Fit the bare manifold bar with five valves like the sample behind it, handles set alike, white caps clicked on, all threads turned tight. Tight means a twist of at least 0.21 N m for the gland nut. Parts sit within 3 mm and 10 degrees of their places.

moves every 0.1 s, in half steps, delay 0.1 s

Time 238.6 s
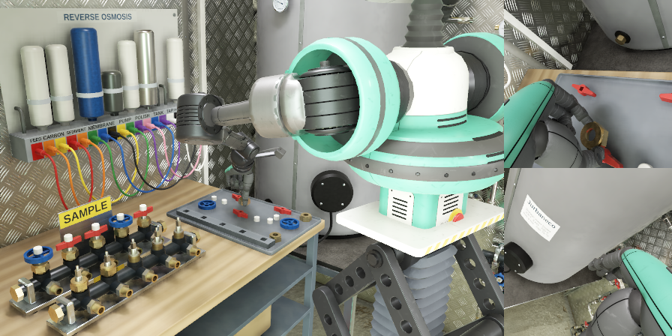C519 R612528568500600500486500599096t515488623i521606624m504606625r487607622l472604602e688515517 L495636573500600500520500402015t515475624i515434626m507456567r490460559l479460554e473554475

L432450385499440499500m500500497r500499498l500499498e451474408
L432452385497440500500e460474408
L430450386499440501500e468476411
L432452385497438500500m500499499r499499499e475476412
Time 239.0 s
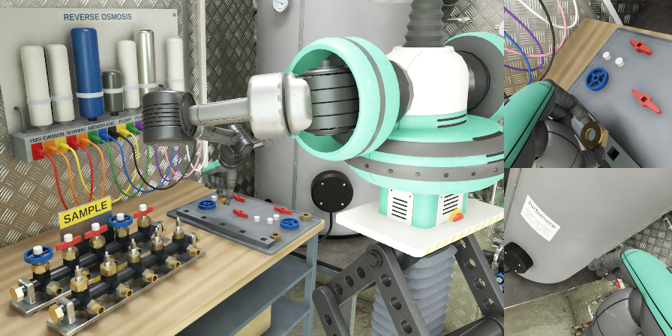C519 R612528568500600500486500599096t515488623i521606624m504606625r487607622l472604602e689515517 L481625550500600501558501418015t515475624i515433626m507456563r490459557l478459551e462549455

L432450385499438499500e482476411
L430452384499438499500e489478412
L429458382497438500500e495480412
L427470381497438500500e502486417
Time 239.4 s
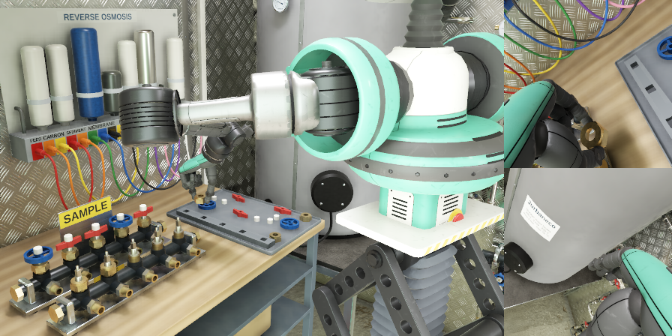C519 R612528568500600500486500599096t515488623i521606624m504606625r487607622l472604602e688515517 L468616530500600502584501445016t515475624i515433626m507455563r490458556l478458551e458544436

L427482381497438500500e508490419
L427496378497436500500e510488422
L426500376497434500500
L429500382499438499500
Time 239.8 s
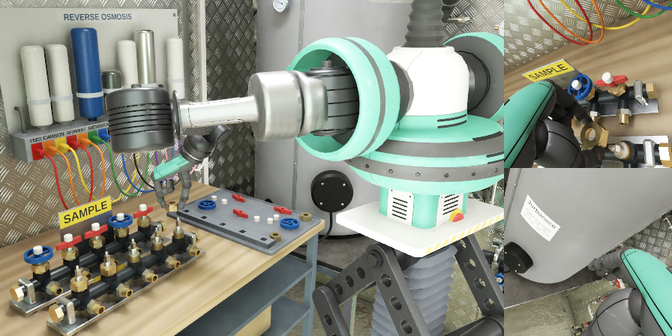C519 R612528568500600500486500599096t515488623i521606624m504606625r487607622l472604602e688515517 L452611503500600501600501491016t515475624i515433626m507455563r490458556l478458551e460541419

L434500391499442499500
L447508415497454500500
L468522447497472500500
L485526476497488500500
